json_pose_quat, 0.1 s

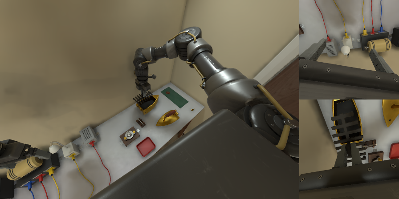R 576 -259 193, -1 1 -100, -99 -16 1, 12. L 410 330 300, 0 0 -100, 26 97 0, 110. Base. Camera 115 -39 760, 54 -32 -78, -51 -86 0
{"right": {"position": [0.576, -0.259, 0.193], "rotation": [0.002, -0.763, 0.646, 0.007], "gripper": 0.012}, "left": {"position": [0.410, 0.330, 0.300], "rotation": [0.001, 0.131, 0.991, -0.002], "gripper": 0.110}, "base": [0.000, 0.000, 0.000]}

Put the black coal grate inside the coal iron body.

{"right": {"position": [0.579, -0.288, 0.167], "rotation": [0.002, -0.759, 0.651, 0.006], "gripper": 0.000}}
